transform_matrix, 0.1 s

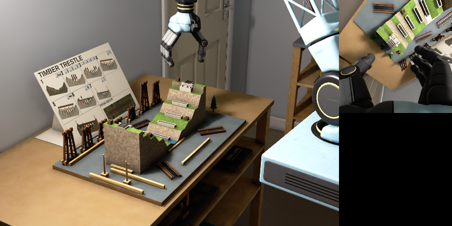R 751 -237 260, 1 3 -100, 57 82 3, 102, tips 0 -68 176, 30 57 178, 0 57 178, -30 57 178. Base. Camera -278 1166 834, 56 -72 -42, -79 -61 -1
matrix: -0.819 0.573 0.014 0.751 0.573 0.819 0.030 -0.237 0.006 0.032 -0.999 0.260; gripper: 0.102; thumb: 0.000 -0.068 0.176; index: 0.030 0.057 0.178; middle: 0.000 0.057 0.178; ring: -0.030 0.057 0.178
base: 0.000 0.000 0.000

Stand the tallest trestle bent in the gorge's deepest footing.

matrix: -0.714 0.700 0.037 0.779 0.701 0.713 0.029 -0.226 -0.006 0.047 -0.999 0.249; gripper: 0.084; thumb: 0.000 -0.059 0.176; index: 0.030 0.045 0.178; middle: 0.000 0.045 0.178; ring: -0.030 0.045 0.178
